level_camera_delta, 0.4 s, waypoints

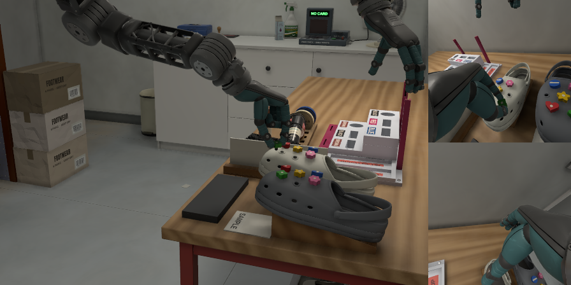R 374 192 999, 4 99 14, 51 10 -86, 96, tips 15 -12 123, 21 106 124, 4 106 125, -13 107 122. L 131 322 977, 18 96 -19, -88 7 -47, 5, tips 15 -32 124, 16 -60 126, 7 -44 67, -10 -41 59. Base. Camera 476, 0 32 95, 100 0 0

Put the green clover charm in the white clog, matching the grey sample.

R500500499500500500500 L515505517500505500495t500494499i501506498m500500501r500500500 B500500500
